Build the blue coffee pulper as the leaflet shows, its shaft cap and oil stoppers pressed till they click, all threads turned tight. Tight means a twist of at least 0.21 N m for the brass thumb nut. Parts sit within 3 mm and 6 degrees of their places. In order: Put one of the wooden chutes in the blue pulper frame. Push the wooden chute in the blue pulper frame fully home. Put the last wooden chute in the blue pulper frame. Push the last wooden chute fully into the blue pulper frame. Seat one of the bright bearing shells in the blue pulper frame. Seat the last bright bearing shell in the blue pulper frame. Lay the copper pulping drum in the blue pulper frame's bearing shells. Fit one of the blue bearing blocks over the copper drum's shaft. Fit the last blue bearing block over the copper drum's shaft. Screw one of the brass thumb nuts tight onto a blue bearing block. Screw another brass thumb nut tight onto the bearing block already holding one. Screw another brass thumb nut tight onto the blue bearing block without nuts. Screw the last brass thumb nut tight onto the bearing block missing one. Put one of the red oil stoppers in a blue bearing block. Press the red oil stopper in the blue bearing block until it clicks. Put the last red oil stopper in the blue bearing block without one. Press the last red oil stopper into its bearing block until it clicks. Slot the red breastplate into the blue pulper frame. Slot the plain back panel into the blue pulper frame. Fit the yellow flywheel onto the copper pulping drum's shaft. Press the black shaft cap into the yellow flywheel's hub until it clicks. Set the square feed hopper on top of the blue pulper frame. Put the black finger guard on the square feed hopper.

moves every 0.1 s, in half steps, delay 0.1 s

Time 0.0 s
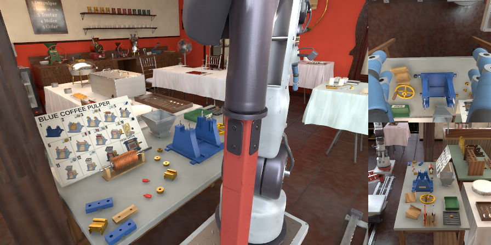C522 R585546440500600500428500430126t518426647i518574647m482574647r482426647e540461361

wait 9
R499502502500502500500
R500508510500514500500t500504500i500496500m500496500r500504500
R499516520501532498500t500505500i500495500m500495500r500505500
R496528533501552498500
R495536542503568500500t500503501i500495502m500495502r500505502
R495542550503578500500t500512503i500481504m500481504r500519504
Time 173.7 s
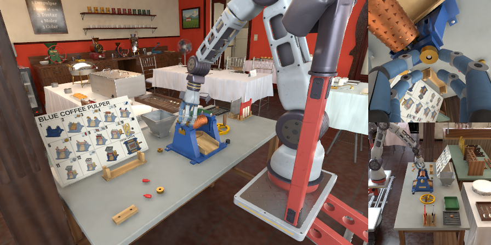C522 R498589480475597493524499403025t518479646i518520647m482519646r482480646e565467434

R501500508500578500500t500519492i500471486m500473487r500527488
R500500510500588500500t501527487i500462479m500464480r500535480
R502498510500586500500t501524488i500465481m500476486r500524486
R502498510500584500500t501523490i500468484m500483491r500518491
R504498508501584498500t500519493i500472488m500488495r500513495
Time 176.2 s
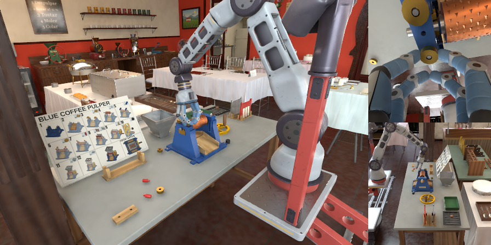C522 R504589477511597477589500545021t518481647i518518647m482507643r482492643e553473441

R486500499498628499500i501491497r500497501
R486500502500628500500t500507498i501490497m500501501r500499501
R488502506500628500500i501489497m500499500r500501500
R491500505500610500500t500508497i501488496
R495500503500564500500i501489496r500501499
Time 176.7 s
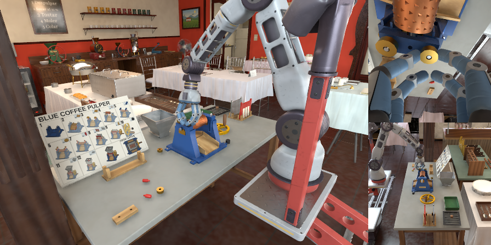C522 R500589478484596479580500440021t518481647i518518647m482509644r482491644e561470439

R497500500500522500500t500507498i501490497m500501500r500499500
Rt500506498i502491497r500498500
R500500500i502491497
Rt500505498i501492497
Rt500502499i501497499r500501500
R500500500500498500500t500499500i500500501
R503496497500462500500i500501500r500501500
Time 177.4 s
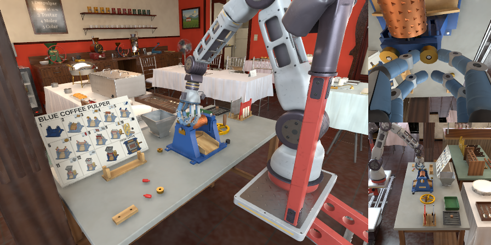C522 R499589478481596482568500427022t518480647i518518647m482509644r482490644e563469437

R507492495500412500500t500499500m500501500r500499500
R511490496500380500500i500501499m500502500r500498500
R514490496500372500500t500498500i500502499m500503500r500497500
R514492498500372500500t500495500i500504500m500508501r500492501
R513496503500372500500t500496500i500504500m500510502r500490502
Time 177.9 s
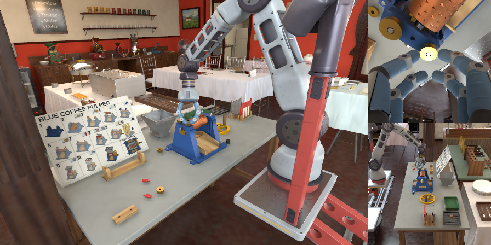C522 R502587477497597474599500489026t518478647i518520646m482511644r482489644e558471440

R512500507499372502500t500499500m500510502r500490502
R512502507499372502500i500501500m500507502r500493502
R508500509500372500500m500505501
R507498511500372500500r500498501
R503500513500372500500
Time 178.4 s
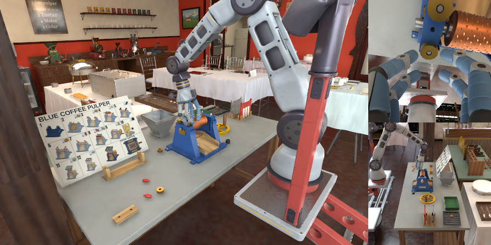C522 R505587479523597488544501590032t518476647i518524647m482523646r482477646e553473439

R502500514502372501500r500499500
R497500513502372501500
R496500512499372502500
R491500511500372500500
R491500508500372500500
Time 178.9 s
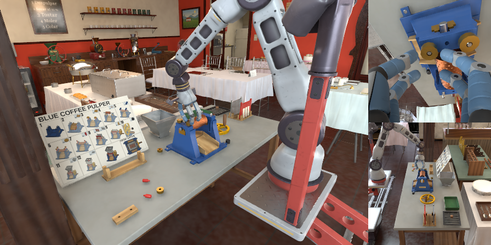C522 R505587483520597515439501579032t518476647i518524647m482524646r482476646e555470433

R488500506500376500500
R489500504499380502500
R489500501500390503500
R490498500500400503500
R491500498500406500500
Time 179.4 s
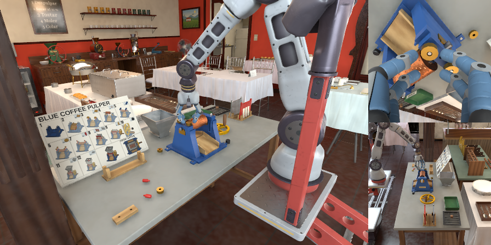C522 R502587484499597525400500498032t518476647i518524647m482524646r482476646e563467428

R491500498500410500500
R493500497500414500500
R494500495500418500500
R495502493502418501500
R495504493500416503500
